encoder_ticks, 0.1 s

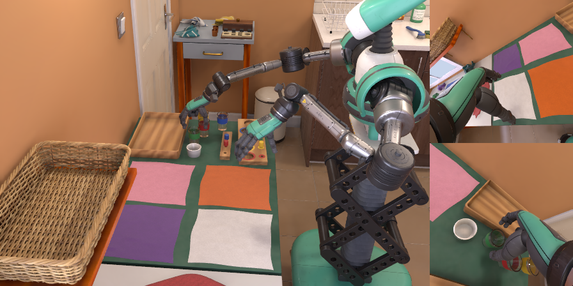R joints 74 25 -77 63 46 -56 45, 681 -132 871, 0 0 -100, 100 1 0, 71, tips 15 4 125, 24 90 126, 6 90 126, -10 40 66, -21 39 60. L joints 27 77 -11 135 55 -89 61, 426 305 1035, 0 0 -100, -95 -30 0, 96, tips 15 12 123, 21 -106 124, 4 -106 125, -13 -107 122, -28 -104 102. Torso joints 276. Base. Camera 437 1499 1782, 8 -85 -52, -99 -10 1
2896,2336,1172,2770,2571,1407,2564,71,15,4,125,24,90,126,6,90,126,-10,40,66,-21,39,60,2353,2921,1919,3584,2674,1033,2744,96,15,12,123,21,-106,124,4,-106,125,-13,-107,122,-28,-104,102,276,0,0,2048

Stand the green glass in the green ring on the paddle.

2888,2331,1172,2755,2568,1420,2560,67,15,5,125,24,87,126,6,87,126,-10,40,66,-21,39,60,2353,2921,1919,3584,2674,1033,2744,96,15,12,123,21,-106,124,4,-106,125,-13,-107,122,-28,-104,102,275,0,0,2048
